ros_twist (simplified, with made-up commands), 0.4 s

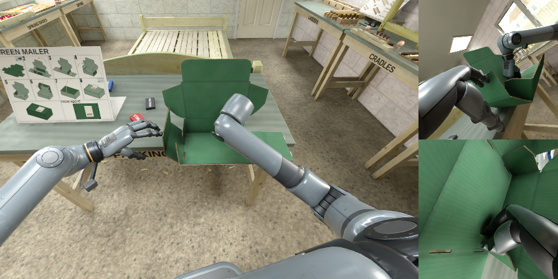R 551 -238 802, 11 -61 -78, 66 63 -40, 0, tips 16 34 124, 24 51 124, 6 48 121, -13 47 118. L 526 76 876, 27 -65 -71, -28 65 -70, 90, tips 17 7 124, 28 -99 125, 6 -100 125, -17 -100 121. Base. Head -15 48. Camera 123 -19 1304, 65 -17 -74, -26 -97 0

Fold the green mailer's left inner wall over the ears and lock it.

right_twist: {linear: {x: 0.000, y: 0.000, z: 0.000}, angular: {x: 0.00, y: 0.00, z: 0.00}}
right_gripper: {position: 0.000}
right_thumb: {thumb_x: 0.000, thumb_y: 0.000, thumb_z: 0.000}
right_index: {index_x: 0.000, index_y: 0.000, index_z: 0.000}
right_middle: {middle_x: 0.000, middle_y: 0.000, middle_z: 0.000}
right_ring: {ring_x: 0.000, ring_y: 0.000, ring_z: 0.000}
left_twist: {linear: {x: -0.048, y: -0.086, z: 0.042}, angular: {x: 0.27, y: 0.14, z: 0.29}}
left_gripper: {position: 0.091}
left_thumb: {thumb_x: 0.000, thumb_y: 0.000, thumb_z: 0.000}
left_index: {index_x: -0.001, index_y: -0.003, index_z: 0.000}
left_middle: {middle_x: 0.000, middle_y: 0.000, middle_z: 0.000}
left_ring: {ring_x: 0.000, ring_y: 0.000, ring_z: 0.000}
cmd_vel: {linear: {x: 0.000, y: 0.000}, angular: {z: 0.000}}
head: {pan: 0.00, tilt: 0.00}
